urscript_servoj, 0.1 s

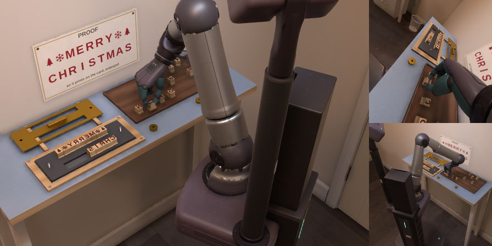R joints 20 23 -30 107 48 76 -133, 388 -175 38, 0 0 -100, 47 88 0, 4, tips 15 34 124, 15 62 125, 6 44 66, -10 40 58, -21 40 53. Torso joints 567. Base. Camera -205 874 1013, 31 -68 -66, -90 -43 2
servoj([0.3481, 0.4087, -0.5231, 1.8638, 0.8306, 1.3206, -2.3229])
rq_move(245)
set_thumb([0.015, 0.034, 0.124])
set_index([0.015, 0.062, 0.125])
set_middle([0.006, 0.044, 0.066])
set_ring([-0.010, 0.040, 0.058])
set_little([-0.021, 0.040, 0.053])
set_torso([0.567])
set_base([0.000, 0.000, 0.0000])

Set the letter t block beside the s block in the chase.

servoj([0.2883, 0.3027, -0.5361, 1.8886, 0.8103, 1.2894, -2.1639])
rq_move(255)
set_thumb([0.017, 0.050, 0.119])
set_index([0.018, 0.047, 0.120])
set_middle([0.006, 0.044, 0.064])
set_ring([-0.010, 0.041, 0.057])
set_little([-0.021, 0.041, 0.052])
